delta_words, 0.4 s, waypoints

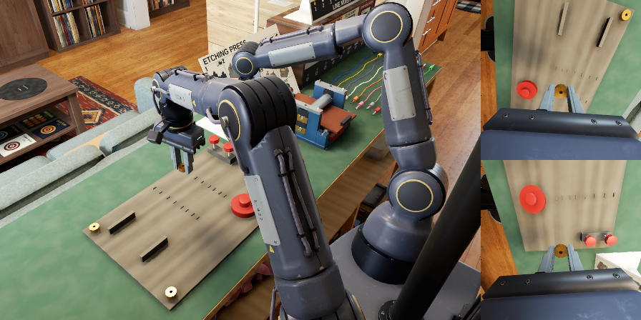R 24 608 850, 0 100 0, -79 0 62, 24. L -135 601 706, 0 100 0, -86 0 50, 24. Base. Camera 773, 1 64 77, 100 -1 0

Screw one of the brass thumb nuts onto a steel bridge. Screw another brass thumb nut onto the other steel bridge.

R right 34 up 8 near 17 tipnear 1 ccw 35 tipright 1 close 23 L right 38 up 8 away 39 ccw 27 close 23 B500500500
